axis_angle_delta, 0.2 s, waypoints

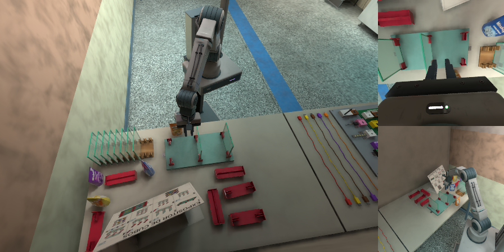R 494 -389 1071, 16 -6 -98, -32 -95 0, 20. Base. Camera 874 -575 1825, -47 23 -85, 46 89 -1

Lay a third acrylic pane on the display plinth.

position: -3.1 -5.9 0.7
base: 0.0 0.0 0.0
